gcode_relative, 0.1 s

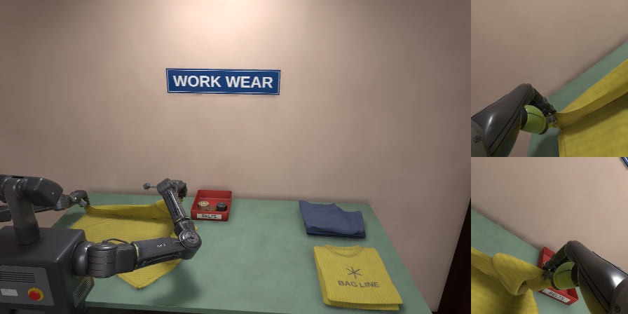R 656 -303 172, 39 -1 -92, 92 -8 39, 0, tips 15 38 125, 22 52 126, 3 50 126, -12 47 122, -28 49 110. L 713 201 71, 51 -2 -86, -86 2 -51, 0, tips 15 -36 125, 21 -52 126, 1 -50 127, -13 -47 122, -27 -49 110. Base. Camera -820 -708 994, 92 7 -37, 8 -100 0

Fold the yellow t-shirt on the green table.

T1 G91 G1 X-9.4 Y0.4 Z-5.2 A0.7 B0.2 C-1.9 S0.0
T2 G91 G1 X-2.7 Y0.1 Z-1.9 A-0.2 B-0.7 C0.0 S0.0
